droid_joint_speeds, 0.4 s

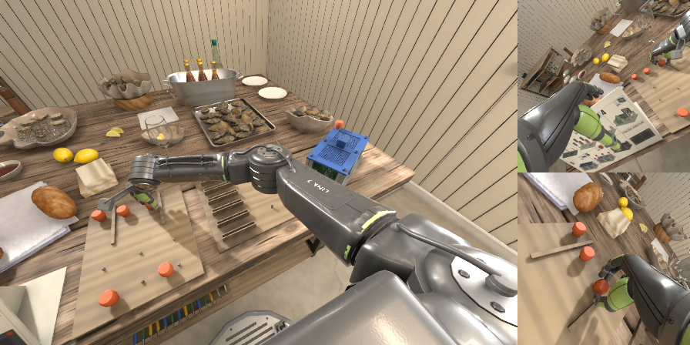R joints 78 -3 -90 62 54 -56 41, 573 143 39, 2 -2 -100, 84 54 1, 36, tips 15 21 125, 24 72 125, 6 72 125, -10 40 66, -21 39 60. L joints 112 92 -71 118 -87 93 -154, 354 414 323, 1 -1 -100, -100 0 -1, 96, tips 15 12 123, 21 -106 124, 4 -106 125, -13 -107 122, -28 -104 102. Torso joints 333. Base. Camera 96 -31 544, 64 -30 -71, -42 -91 0

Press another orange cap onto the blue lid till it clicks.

[0.00, 0.00, 0.00, 0.00, 0.00, 0.00, 0.00, 0.77, 0.000, 0.012, 0.000, 0.000, -0.010, 0.000, 0.000, -0.013, 0.000, 0.000, 0.000, 0.000, 0.000, 0.000, 0.000, 0.00, 0.00, 0.00, 0.00, 0.00, 0.00, 0.00, 0.00, 0.000, 0.000, 0.000, 0.000, 0.000, 0.000, 0.000, 0.000, 0.000, 0.000, 0.000, 0.000, 0.000, 0.000, 0.000, 0.000, 0.000, 0.000, 0.000]
